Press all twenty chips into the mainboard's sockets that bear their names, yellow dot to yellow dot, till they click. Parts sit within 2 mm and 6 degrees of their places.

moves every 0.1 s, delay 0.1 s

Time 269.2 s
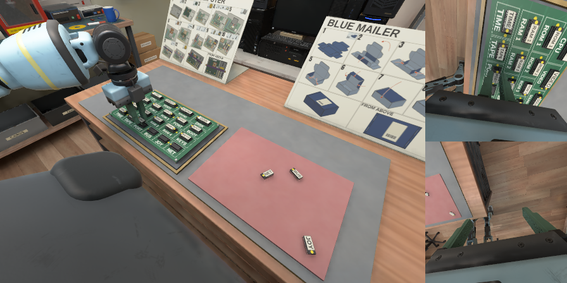C547 R609534239500600501577500436110e617514171 L443592360499600500563500578015e380542316 E539546

hold
hold
L501502499
L501503499
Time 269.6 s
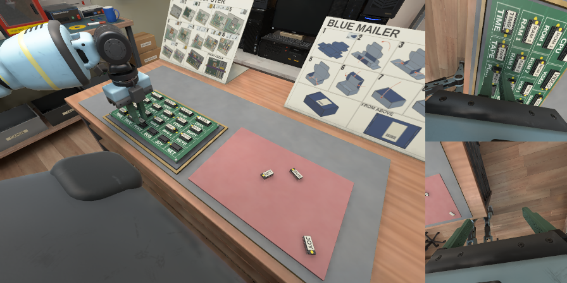C547 R609534239500600501577500436110e617514171 L443592360499600500563501578015e381542316 E539546

L500505500501500499500
L500507500
L500509500
L500510500
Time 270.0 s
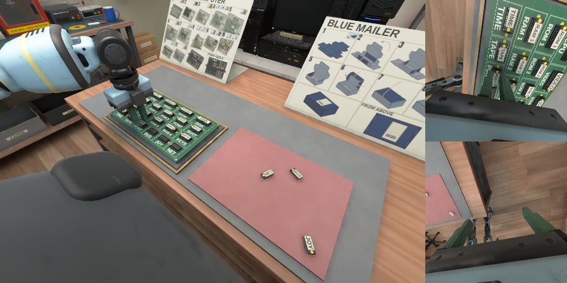C547 R609534239500600501577500436110e617515171 L443594360499600501563500578015e380542316 E539546

L500512500
L500513500
L500509500
L500503500
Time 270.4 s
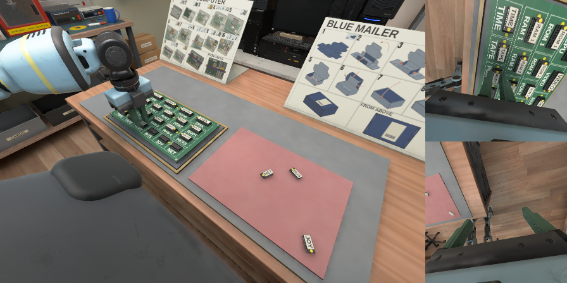C547 R609534239500600501577501436110e617515171 L443595360500600502563499578016e380542316 E539546

L500501500
L500501500499500500513
L500500500
hold
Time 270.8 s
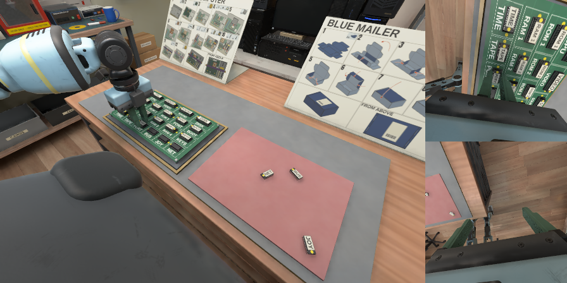C547 R609534239500600501577500436110e617514171 L443595360500600501563500578024e380542316 E539546

hold
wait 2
L500493500
L501487500
L505484498500501501500
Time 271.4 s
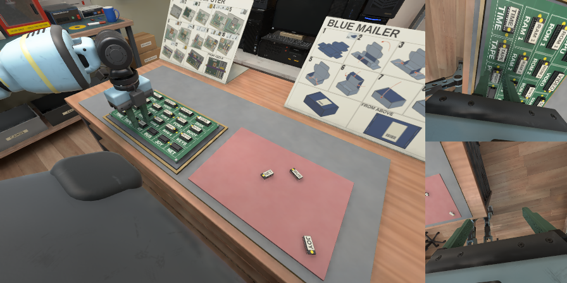C547 R609534239500600501577500436110e617514170 L443594360500600500563500578028e380542316 E539546

L512485495500502501500
L524488490500503500500
L535491486500504500500
Re500500499 L545495481500505500500e526496523
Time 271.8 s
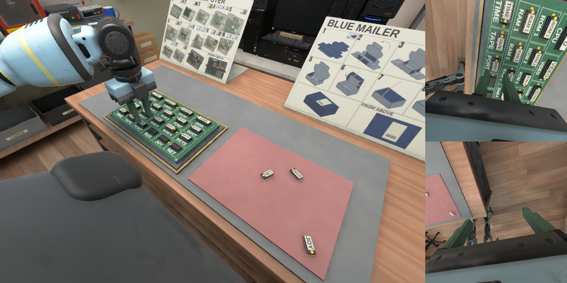C547 R609534239500600501577500436110e617514171 L449587358499600501565500576028e383541319 E539546

L553498478500506500500
L556498477500506500500
L556501476499506500500
L556500477500506500500
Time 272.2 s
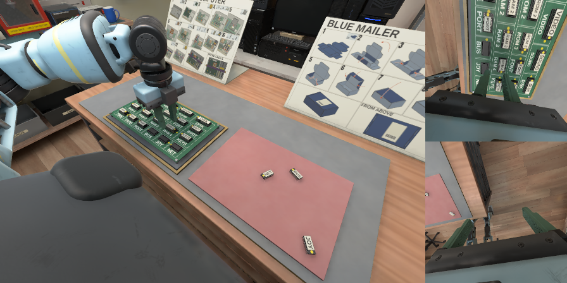C547 R609534239500600501577500436110e617515171 L471586349499600501571500571028e397540330 E539546

L557500477500506500500e553497523
L557500477500506500500e554495519
L557500477500506499500e555497515
L556500477500507499500e558497510
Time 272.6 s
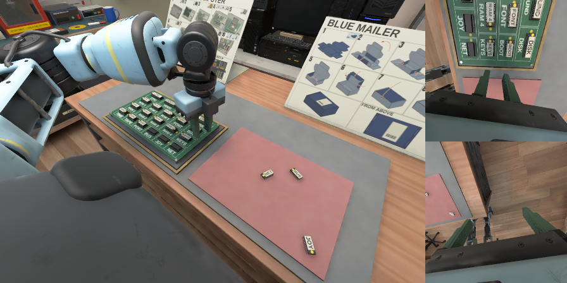C547 R609534239500600501577500436110e617515171 L495586339498600501577501564028e420539340 E539547

L555500478500507500500e558498506
L557499478500506499500e560496501
L556504477499506500500
L557505477500506500500
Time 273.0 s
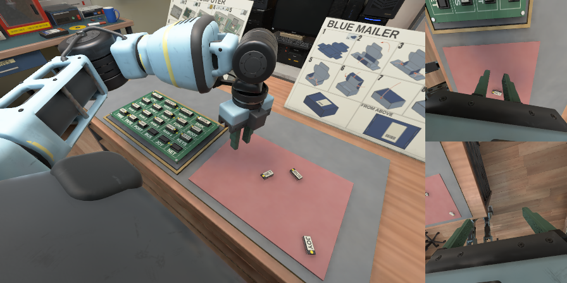C547 R610534239500600501577500436110e617515171 L520587329499600501583501556028e445538343 E539546

L555510477500506500500
L549513480500506499500
L541514484500505499500e537505487
L528513489500503499500e525503490
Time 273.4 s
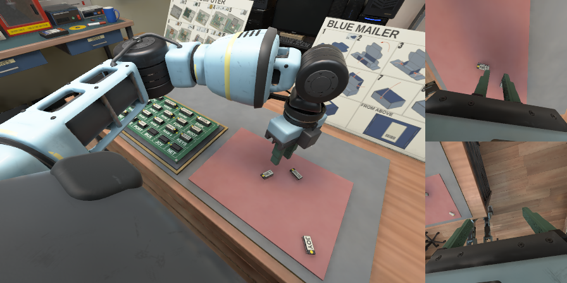C547 R610534239500600501577500436110e617515171 L543590319498600500588501548028e470540338 E539546

L517509494
L507504498
hold
hold
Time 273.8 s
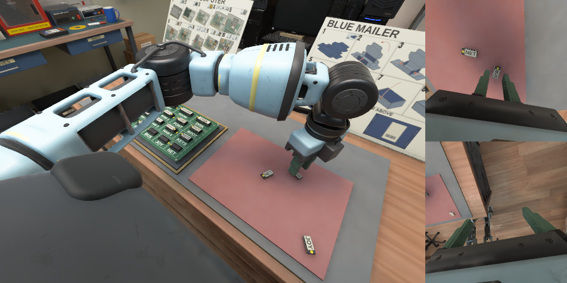C547 R609534239500600501577500436110e617515171 L552594316499600500589501546028e478541334 E539546

L500500500
L500501500
L501505500500501500500
L501509500
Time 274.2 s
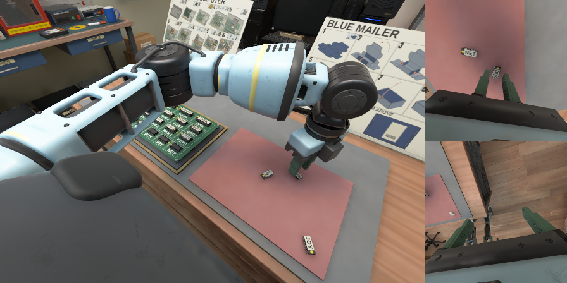C547 R609534239500600501577500436110e617515171 L552595316499600500589500546028e478541334 E539546

L500511500
L500510500
L500507500
L500503500500500500481
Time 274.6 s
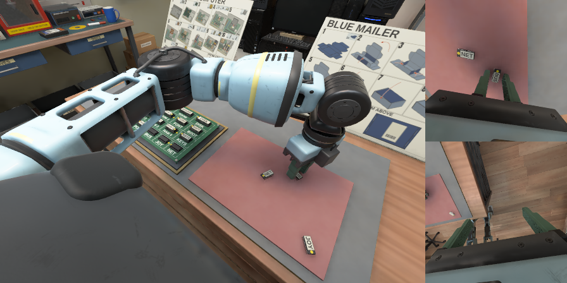C547 R610534239500600501577500436110e617515170 L552599316499600500589501545028e478544334 E539546

hold
hold
hold
L500499500
L500492500500500500493
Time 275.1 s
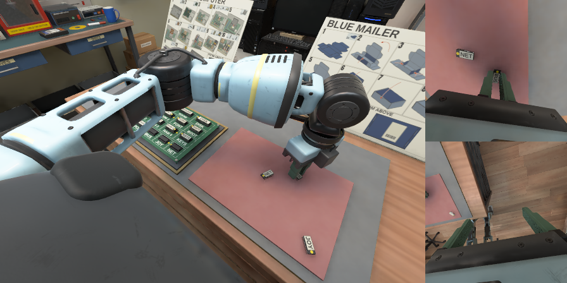C547 R610534239500600501577500436110e617515170 L552599316499600500589501545015e478544334 E539546

L499484501
L495480502500499500500
L488479504500498500500
L475481509500497500500
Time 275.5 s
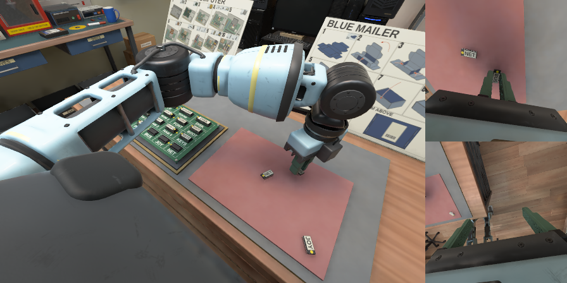C547 R610534239500600501577500436110e617515171 L551594316499600500589501546015e477542335 E539546

L463486513500496500500e465492513
L452492517500494500500e454495514
L445496520500493500500e444497513
L442499522499493500500
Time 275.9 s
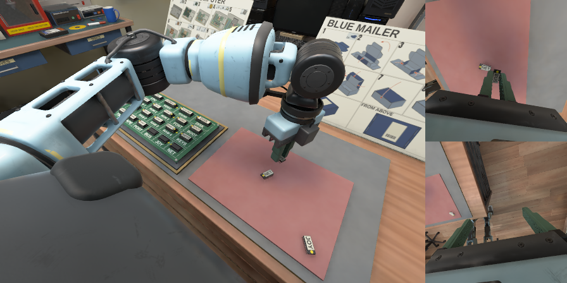C547 R609534239500600501577500436110e617515171 L537587321500600501586500551015e463538340 E539547

L442501521499493501500
L442500521500493501500
L442501521500493501500
L442501521500493501500
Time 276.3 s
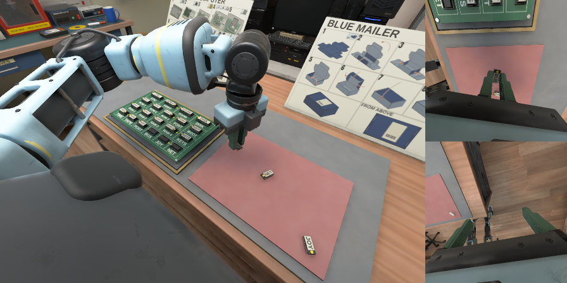C547 R609534239500600501577500436110e617515170 L511587331500600500580500560015e436539342 E539546

L442500521500493501500e439499485
L442500521500493500500
L442502521500493500500
L442505521500493501500
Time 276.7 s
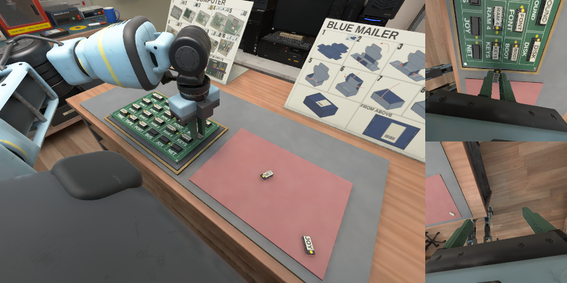C547 R610535239500600501577500436110e617515170 L486588340500600500573500568015e410541337 E539546

L444506521500493501500
L451509519500494500500
L460510516500495500500
L472508511500496500500
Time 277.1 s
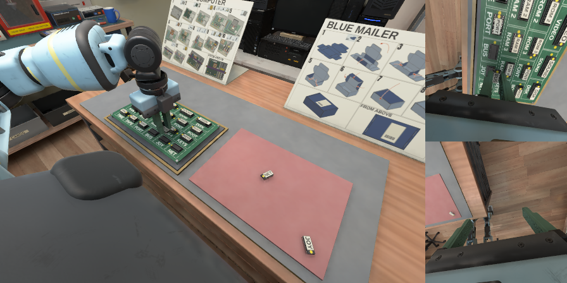C547 R610535239500600501577500436110e617515170 L462591349499600500566500575015e390542325 E539546

L483505506
L493503503
L498501501
hold
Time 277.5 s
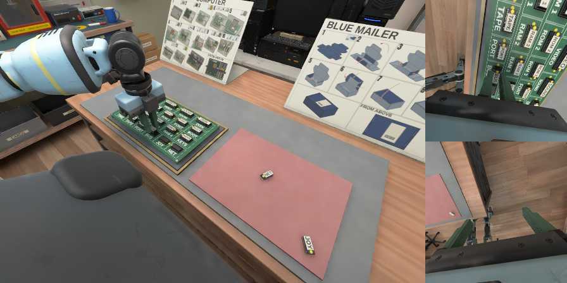C547 R610535239500600501577500436110e617515170 L453593352499600500563500577015e384542320 E539546

hold
hold
hold
L501500500
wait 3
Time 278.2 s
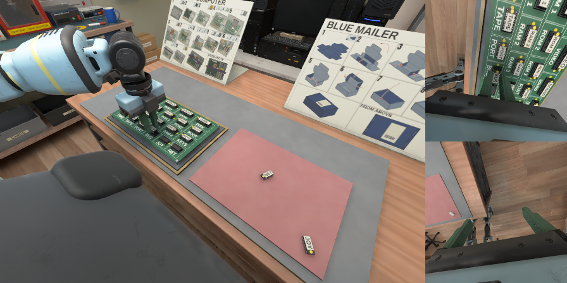C547 R610535239500600501577500436110e617515170 L454593352499600500563500577015e384542320 E539546

L500501500500499501500
L500503501
L500506501
L500507500
L499509500
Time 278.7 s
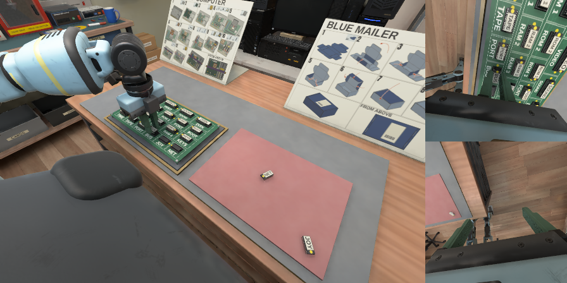C547 R610535239500600501577500436110e617515170 L454595352498600500563501578015e385542320 E539546

L500510500
L500512500
L500513500
L500508500
